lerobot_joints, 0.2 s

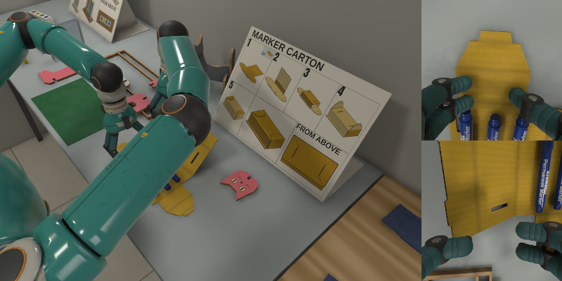R joints 136 27 -88 59 -67 90 59, 558 65 96, -10 2 -99, -99 -3 10, 39, tips 0 -26 127, 12 30 130, -12 30 131. L joints 118 68 -80 124 -84 76 82, 427 103 19, -2 -12 -99, 100 0 -2, 37, tips 0 26 144, 12 -28 145, -12 -26 146. Torso joints 305. Base. Camera 158 -535 712, 47 52 -71, 74 -68 -1
{"right_j1.pos": 136.4, "right_j2.pos": 26.6, "right_j3.pos": -88.2, "right_j4.pos": 59.3, "right_j5.pos": -66.5, "right_j6.pos": 90.4, "right_j7.pos": 59.3, "right_grip.pos": 31, "right_thumb_x.pos": 0.0, "right_thumb_y.pos": -25.8, "right_thumb_z.pos": 127.2, "right_index_x.pos": 11.5, "right_index_y.pos": 29.8, "right_index_z.pos": 130.3, "right_middle_x.pos": -11.5, "right_middle_y.pos": 30.3, "right_middle_z.pos": 130.9, "left_j1.pos": 118.2, "left_j2.pos": 67.6, "left_j3.pos": -80.3, "left_j4.pos": 123.7, "left_j5.pos": -83.7, "left_j6.pos": 75.9, "left_j7.pos": 82.3, "left_grip.pos": 29, "left_thumb_x.pos": 0.0, "left_thumb_y.pos": 26.4, "left_thumb_z.pos": 144.4, "left_index_x.pos": 11.5, "left_index_y.pos": -28.1, "left_index_z.pos": 145.0, "left_middle_x.pos": -11.5, "left_middle_y.pos": -26.5, "left_middle_z.pos": 146.2, "t1.pos": 305.1, "forward.pos": 0.0, "left.pos": 0.0, "turn_left.pos": 0.0}

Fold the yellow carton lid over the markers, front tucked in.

{"right_j1.pos": 136.9, "right_j2.pos": 31.7, "right_j3.pos": -87.1, "right_j4.pos": 69.0, "right_j5.pos": -65.9, "right_j6.pos": 88.1, "right_j7.pos": 64.0, "right_grip.pos": 29, "right_thumb_x.pos": 0.0, "right_thumb_y.pos": -24.8, "right_thumb_z.pos": 128.2, "right_index_x.pos": 11.5, "right_index_y.pos": 30.9, "right_index_z.pos": 130.7, "right_middle_x.pos": -11.5, "right_middle_y.pos": 30.4, "right_middle_z.pos": 131.0, "left_j1.pos": 117.1, "left_j2.pos": 67.4, "left_j3.pos": -81.0, "left_j4.pos": 123.4, "left_j5.pos": -84.6, "left_j6.pos": 75.0, "left_j7.pos": 82.3, "left_grip.pos": 28, "left_thumb_x.pos": 0.0, "left_thumb_y.pos": 26.3, "left_thumb_z.pos": 145.4, "left_index_x.pos": 11.5, "left_index_y.pos": -25.1, "left_index_z.pos": 146.0, "left_middle_x.pos": -11.5, "left_middle_y.pos": -26.1, "left_middle_z.pos": 146.2, "t1.pos": 304.6, "forward.pos": 0.1, "left.pos": 0.0, "turn_left.pos": 0.0}
